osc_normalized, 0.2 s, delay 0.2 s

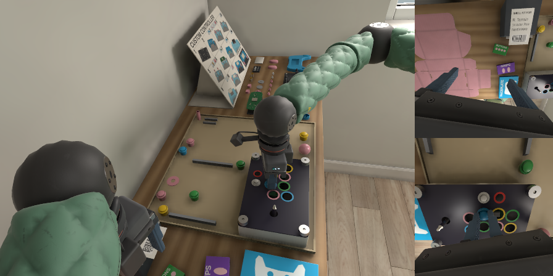R 684 -3 870, 1 0 -100, 50 -87 0, 19. L 740 394 1044, 0 0 -100, 0 -100 0, 110. Base. Camera 514 461 1447, 46 -61 -65, -84 -52 -11

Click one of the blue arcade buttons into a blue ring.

[0.005, 0.001, 0.051, 0.000, 0.000, 0.000, 1.00, 0.006, 0.000, -0.004, 0.000, 0.000, 0.000, -1.00, 0.000, 0.000, 0.000]
